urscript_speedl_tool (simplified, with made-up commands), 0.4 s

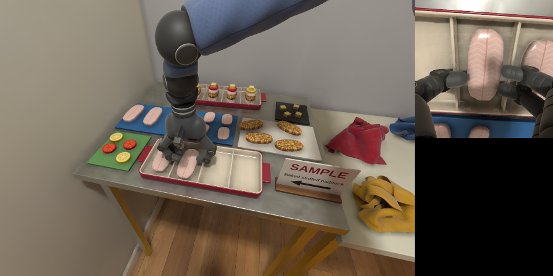R -59 448 405, 0 100 0, -98 0 21, 45, tips 0 -35 160, 15 33 160, -15 32 160. Base. Head -2 41. Camera 475, 0 66 75, 100 0 0

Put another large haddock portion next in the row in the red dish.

speedl(in_tool([0.000, 0.000, -0.007, 0.00, 0.00, 0.00]), a=5)
rq_move(176)
set_thumb([0.000, 0.003, -0.002])
set_index([0.000, -0.003, 0.001])
set_middle([0.000, -0.001, 0.002])
set_base([0.000, 0.000, 0.000])
set_head([0.00, 0.00])
